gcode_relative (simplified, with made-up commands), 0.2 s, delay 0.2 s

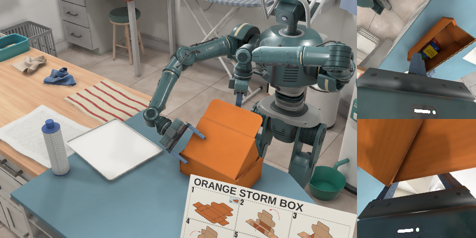R 610 -59 125, -2 95 -30, -70 20 68, 100. L 413 -1 228, 13 -2 -99, 86 51 10, 0. Base. Camera 1574 720 1086, -63 -55 -55, -64 77 -4

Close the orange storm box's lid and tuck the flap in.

T2 G91 G1 X-0.1 Y-15.1 Z10.1 A0.2 B4.7 C-7.1 S0.0
